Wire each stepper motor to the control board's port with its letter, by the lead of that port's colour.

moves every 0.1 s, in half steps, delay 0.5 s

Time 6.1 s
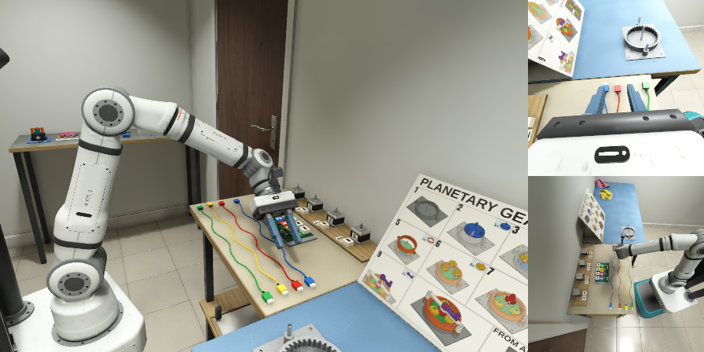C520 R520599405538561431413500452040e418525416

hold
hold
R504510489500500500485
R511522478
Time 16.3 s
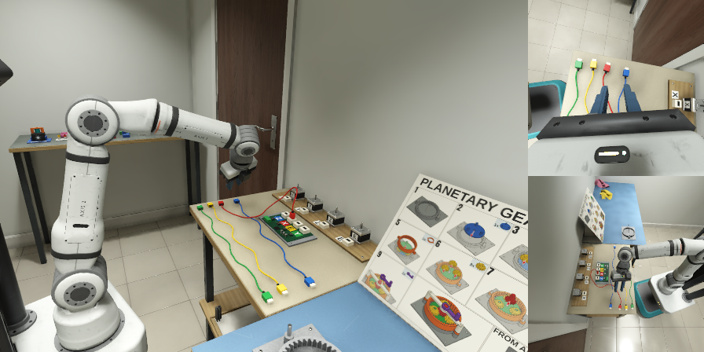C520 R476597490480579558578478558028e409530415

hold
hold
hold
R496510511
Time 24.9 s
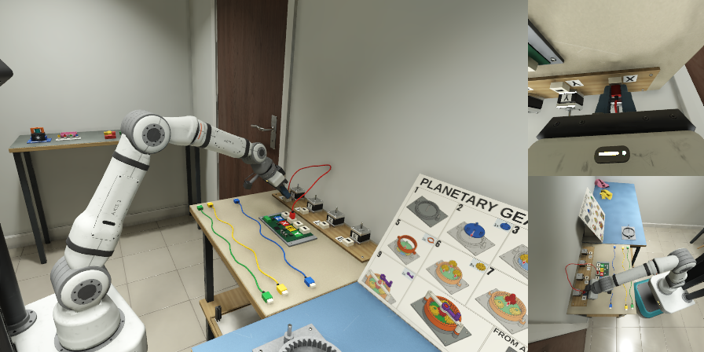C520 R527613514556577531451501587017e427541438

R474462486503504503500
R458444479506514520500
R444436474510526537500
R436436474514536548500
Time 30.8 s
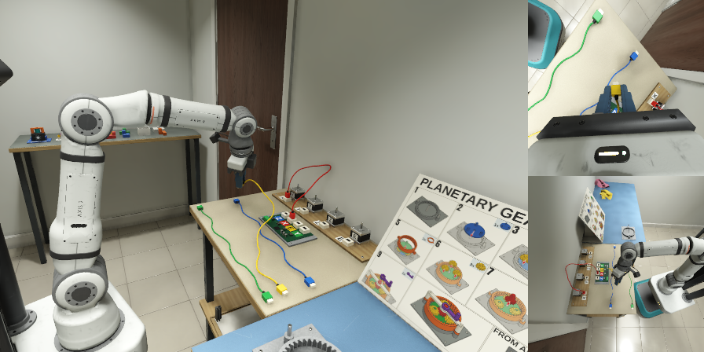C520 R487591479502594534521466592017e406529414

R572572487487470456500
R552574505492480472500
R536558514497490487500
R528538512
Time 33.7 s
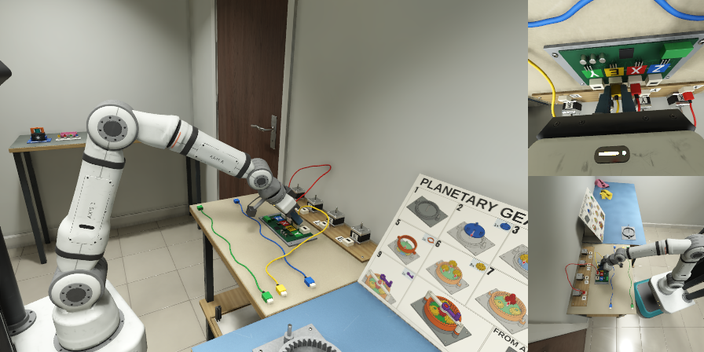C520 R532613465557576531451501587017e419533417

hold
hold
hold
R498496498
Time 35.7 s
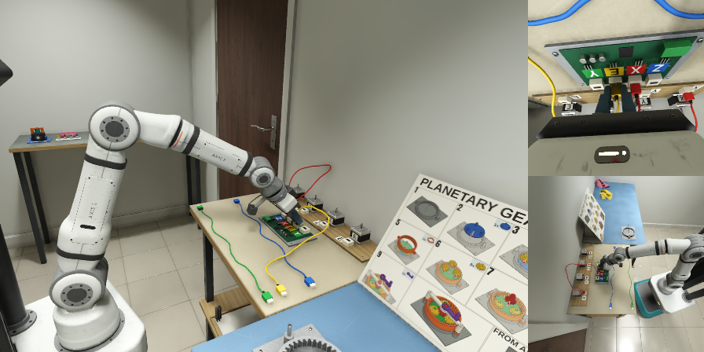C520 R532613465555578530451501587017e420533417

R479462485498498500500
R467446472485488505500
R463436461467476509500
R468436450454466515500
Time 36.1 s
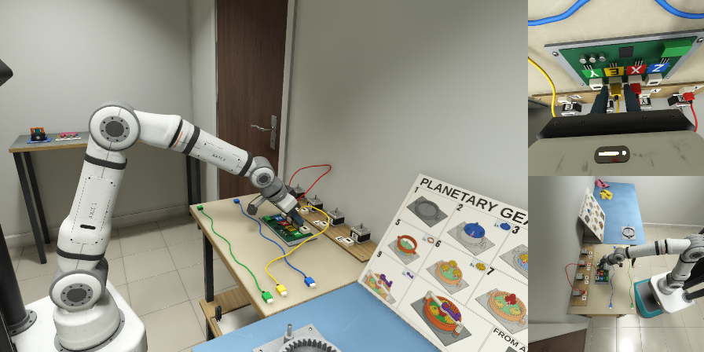C520 R532613465555578530451501587028e420533417

R474444439445460519500
R477454427442458520500
R477464419443458518500
R476478413441458518500
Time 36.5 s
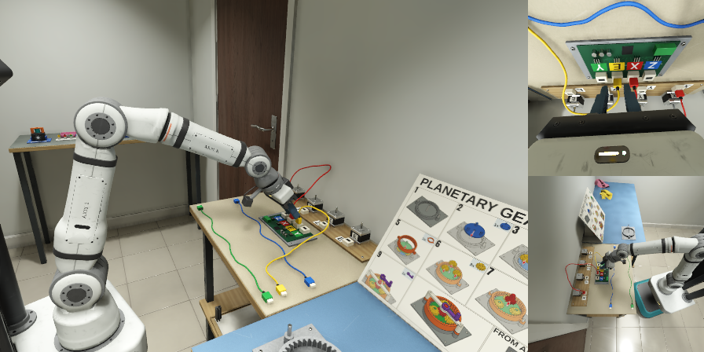C520 R527604460552581527446506584028e414531414

R477488409441458518500
R477496407440458520500
R478502405440458520500
R479512407440458520500
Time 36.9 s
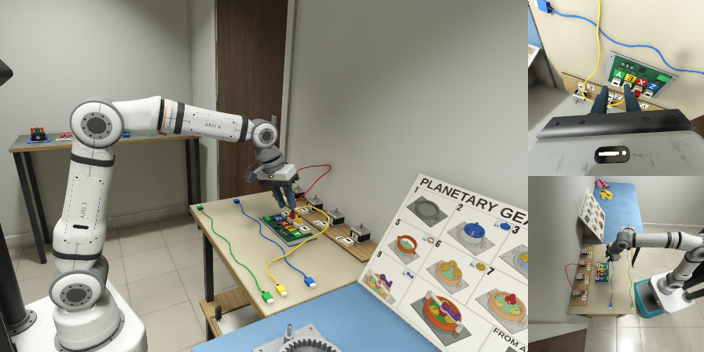C520 R521593447536593505423526559028e413531414

R480522412441458518500
R483534419441458518500
R487542428443458518500
R490544443451464516500
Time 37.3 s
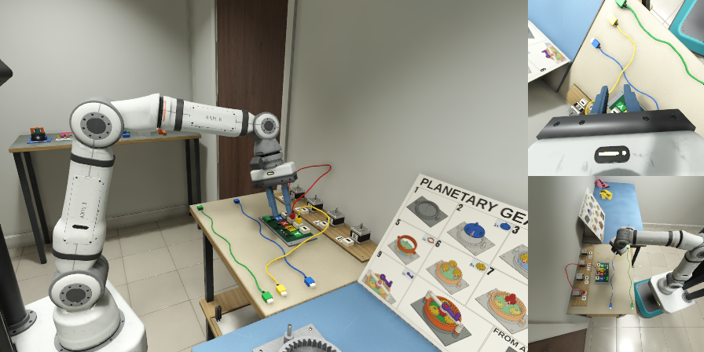C520 R516591427526593474407532519028e413531413

R493538458460472514500
R494526472472480508500
R497518485483488504500
R497506493493494503500
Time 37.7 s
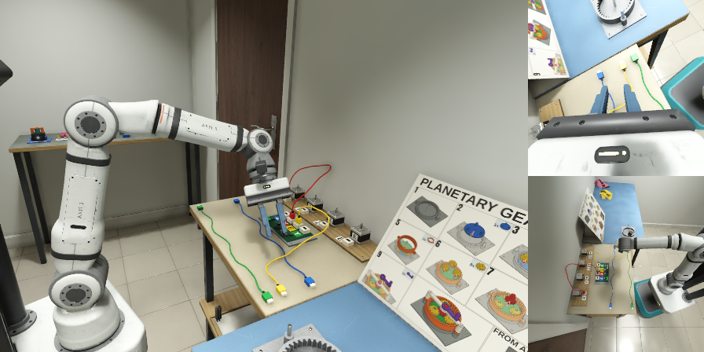C520 R512596409527579445404518479028e411530413

R500502498498498502500
hold
hold
hold
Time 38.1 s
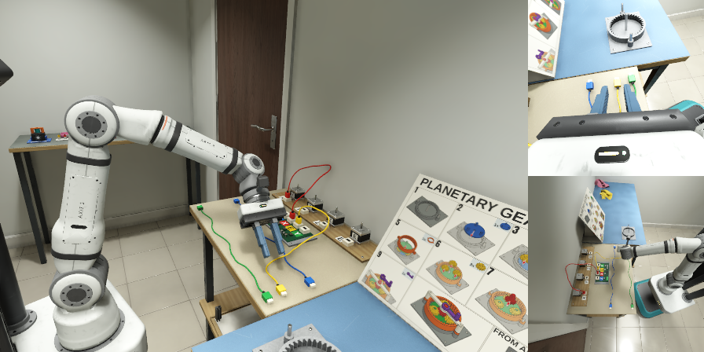C520 R510603401533565431409502458028e411530413

R500502498
R504510489
R511520478
R517532467
R519542459500502500500
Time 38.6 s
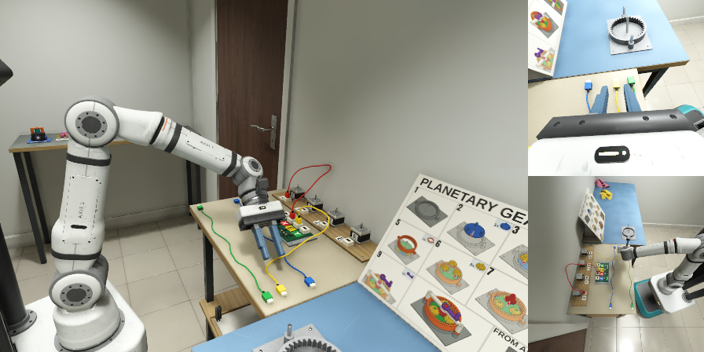C520 R510604401533564431410500457028e411530413

R515548467
R509548479
R504536493
R500524498
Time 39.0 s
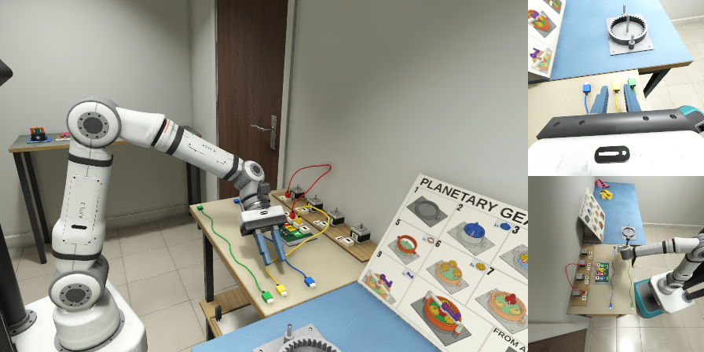C520 R512607398533564431410500457028e412530413

R500512500
R500506500
hold
hold
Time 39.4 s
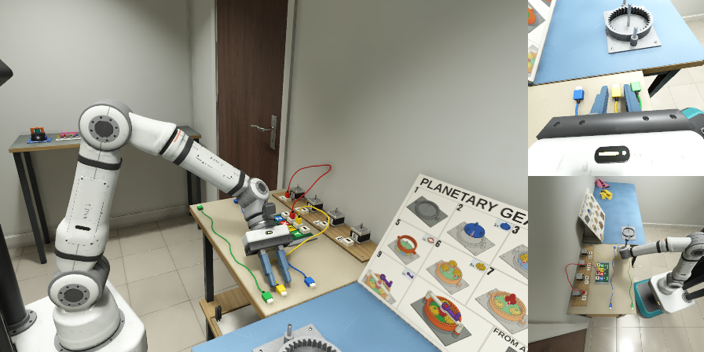C520 R515617391533564430409500458028e418532413

R500500500502500500472
hold
hold
hold
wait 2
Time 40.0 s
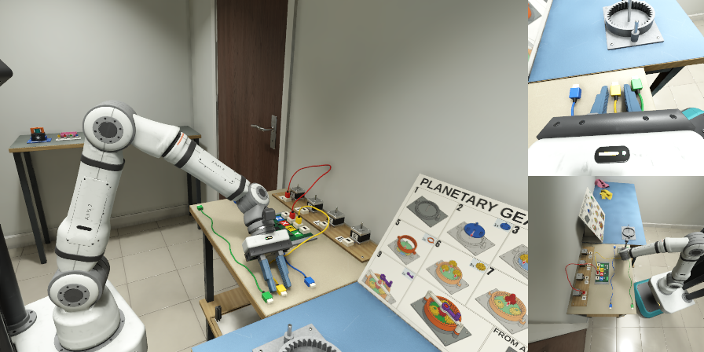C520 R515619391533564430409500457028e420532413

R500490500
R500472500
R503452507511508496500
R511436517533524489500
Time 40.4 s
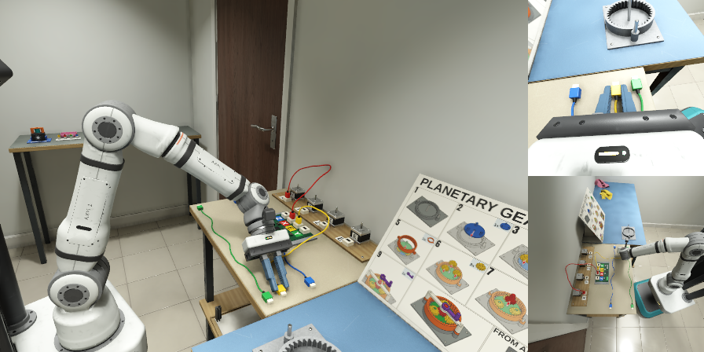C520 R515619391533564431409500458017e419532413

R519426527549536484500
R527424535557540482500
R537430545559542482500
R548440553559542482500
R558456564557542482500
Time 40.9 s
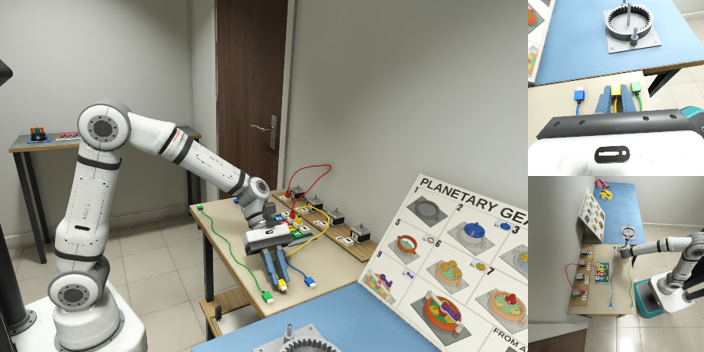C520 R515614392532566432409503459017e417532412

R564470571558540480500
R568484574560540480500
R572496575560542480500
R574504575560542480500
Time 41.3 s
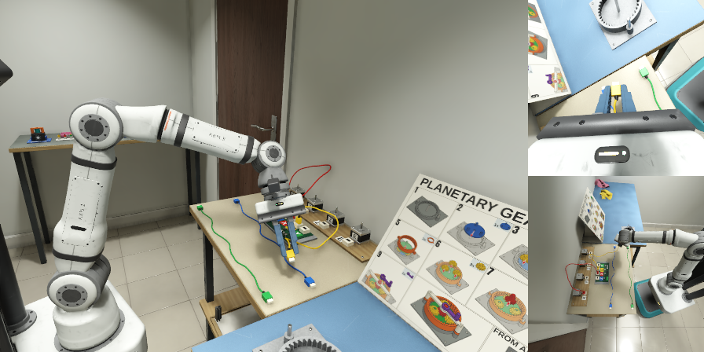C520 R520598399525585454403525492017e416531410

R574510575558542480500
R571520569558542480500
R568534564560542480500
R560552552553538483500
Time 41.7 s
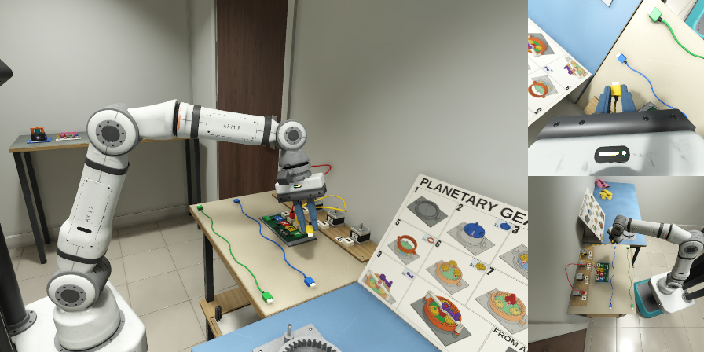C520 R534591413529595485412532534017e425534410

R551566538542530487500
R541566527527518489500
R531554519511508494500
R523536515502502498500
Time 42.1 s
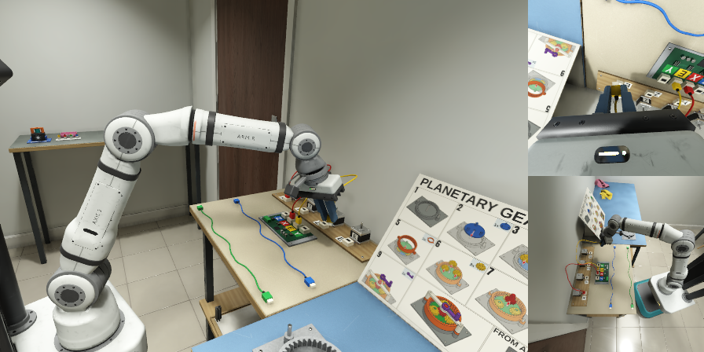C520 R549592429543589514432521571017e432537411

R520520512
R515510507
R509504504
R503502503
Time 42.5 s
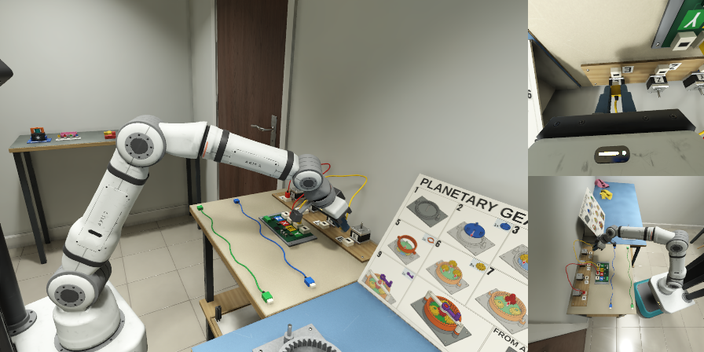C520 R561604438556577530451502587017e438540411

hold
R500500500
hold
hold
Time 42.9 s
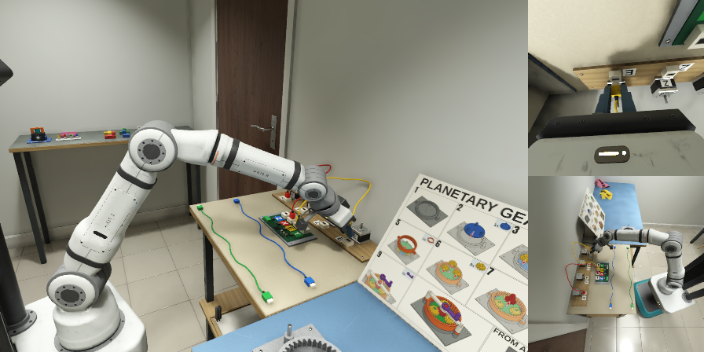C520 R565609441557576531452501588017e443543412

hold
hold
R500504500
R498508502
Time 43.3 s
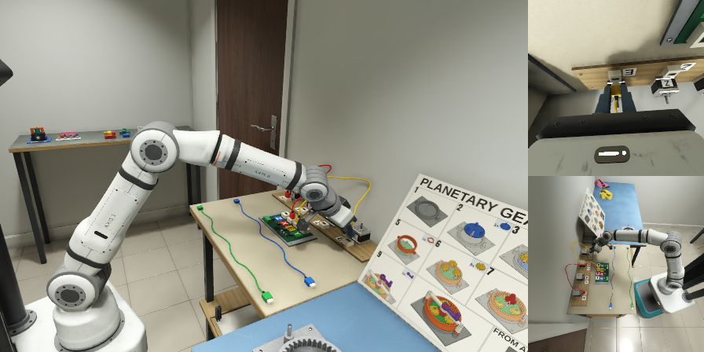C520 R566610441557576531452501588017e443543412

R498512502
R500512500
R500514500
R500516500
R500522500
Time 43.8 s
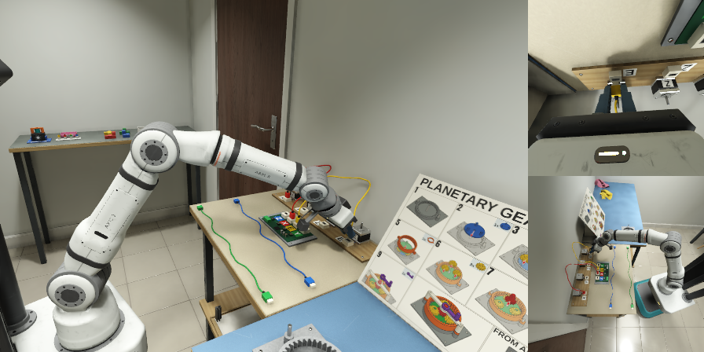C520 R566610441557576531452501587017e444543412

R500528500
R500532500
R500536500
hold
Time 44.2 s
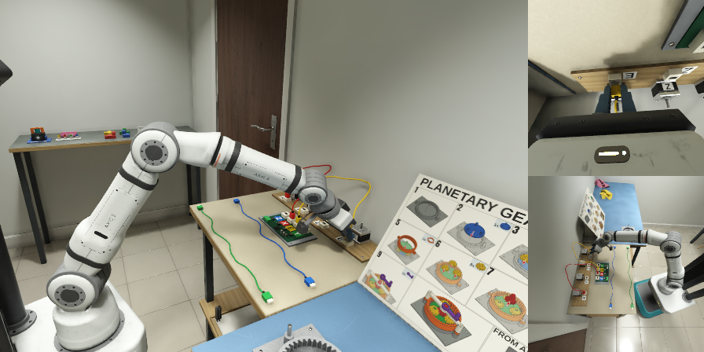C520 R566612441558575531452501588017e444543413

R500528500
hold
hold
R500516500
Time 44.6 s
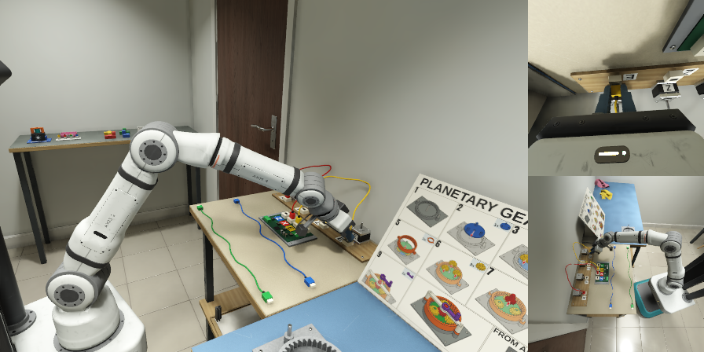C520 R566613441559574531452502588017e444543412

R500506500
R500500500
R500496500
hold
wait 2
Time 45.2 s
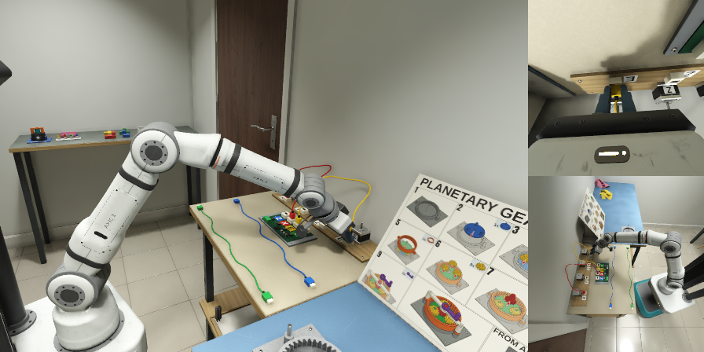C520 R566614441559575531452502588017e444543413

hold
R498496500
hold
R500498500
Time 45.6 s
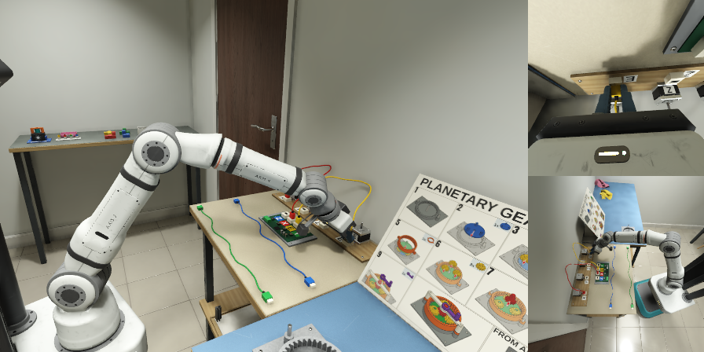C520 R566613441557576530452501588017e444544413

hold
hold
hold
R500500500500500500511
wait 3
R497496497
R487482493
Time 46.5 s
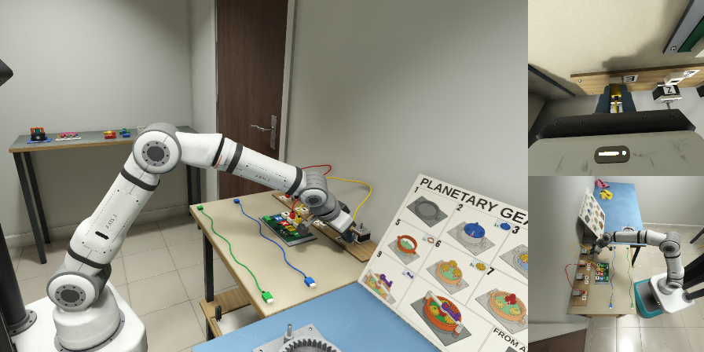C520 R566613441557576530452501587017e444544413

R472462490501504504500
R447444491505512515500
R423434496510520529500
R407434506513530542500
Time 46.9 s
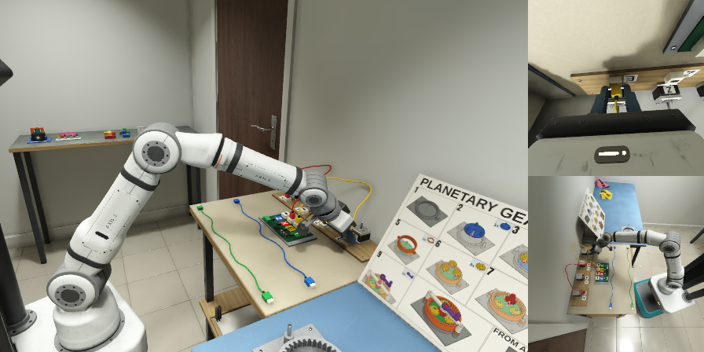C520 R566613441557576530452501587028e444544413

R398442517516536550500
R393450530517538555500
R392458544517538555500
R400476566517538555500
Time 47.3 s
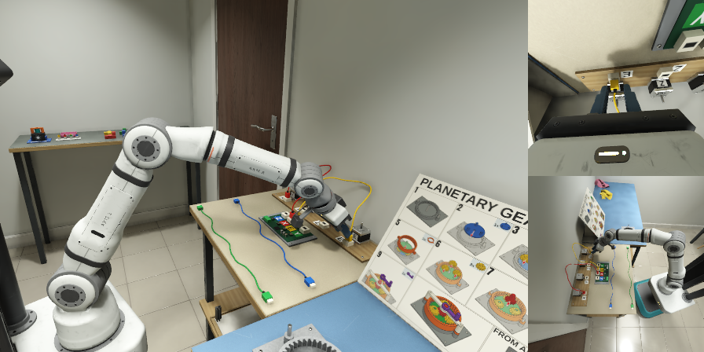C520 R560606440555578530455498589028e438540412

R406490584516538557500
R412498594516538557500
R414498596517540555500
R414498596517540555500
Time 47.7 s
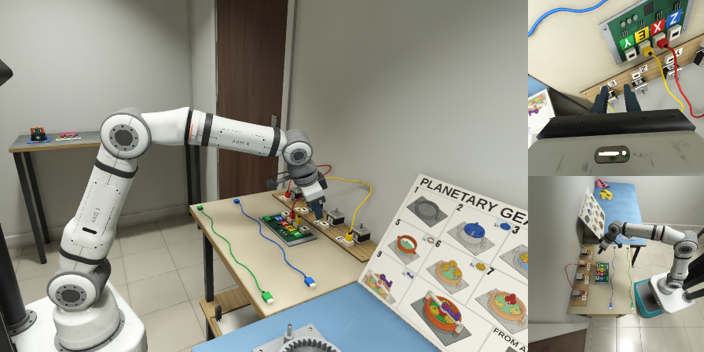C520 R539594443534590528483476596028e428535412

R414498596519538555500
R418504597519538555500
R420512597519538555500
R423528592519538555500
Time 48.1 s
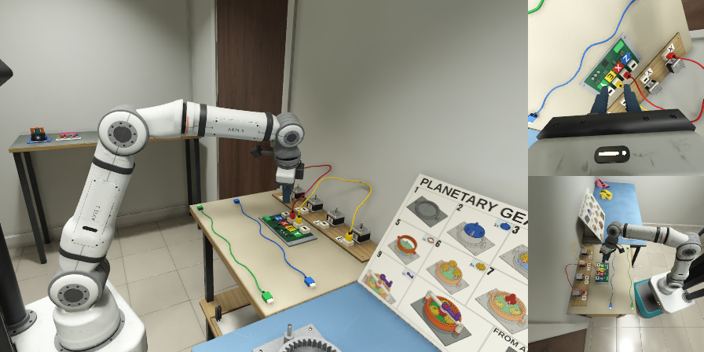C520 R519590459506594534522465591028e426535415

R431542581517538553500
R447552564515534546500
R463550547513528536500
R479538530509518524500
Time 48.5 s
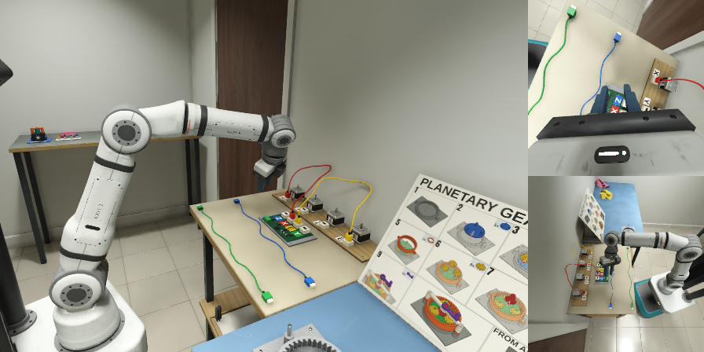C520 R501590479482586548560471575028e425535419

R488522516505510515500
R494510507
hold
hold
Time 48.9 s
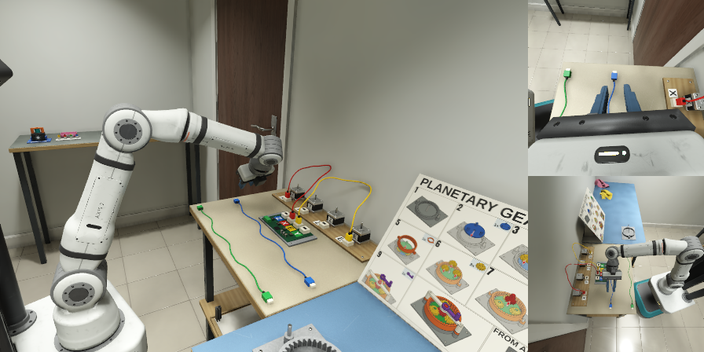C520 R487599496468570564584490553028e424535421

hold
hold
R496510511
R489522522
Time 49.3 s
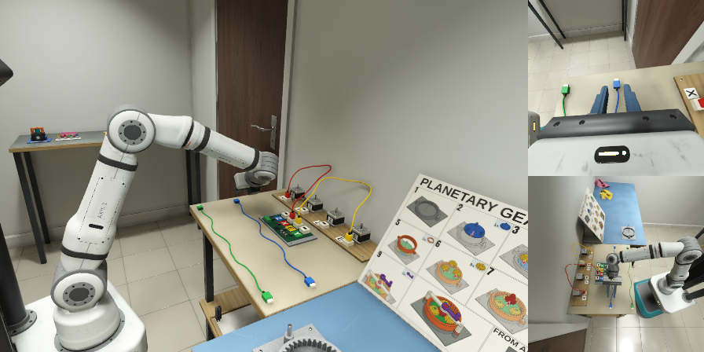C520 R484604501466563570590499544028e425535422

R482534535502502500500
R479540540
R482546535
R489548520
R496538507
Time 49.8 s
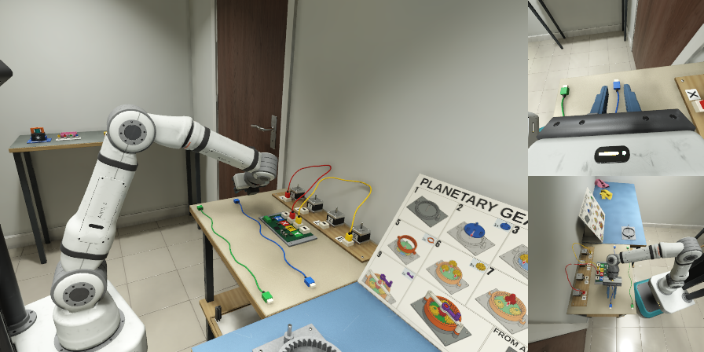C520 R483606502466563570590499545028e425536423

R500522502
R500510500
R500506500
hold
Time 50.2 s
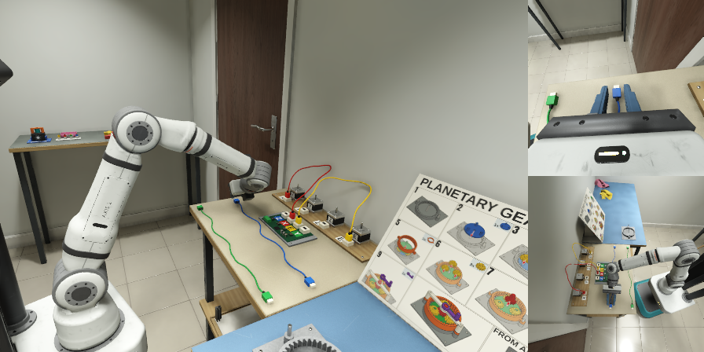C520 R479615510466562571590498544028e427537426

hold
hold
hold
R500502498
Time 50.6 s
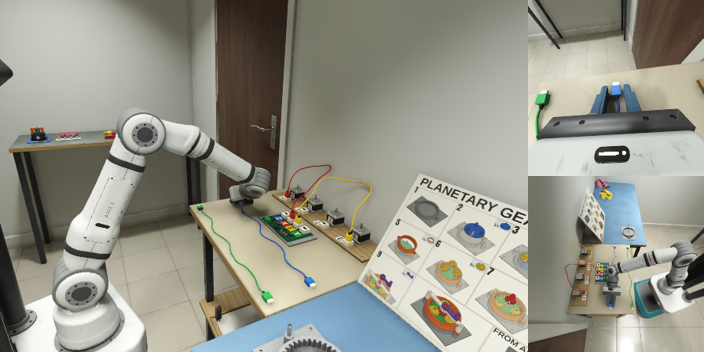C520 R479619510467562571590498544028e429538428

hold
hold
R500502498500500500472
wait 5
R500492500
R500476500
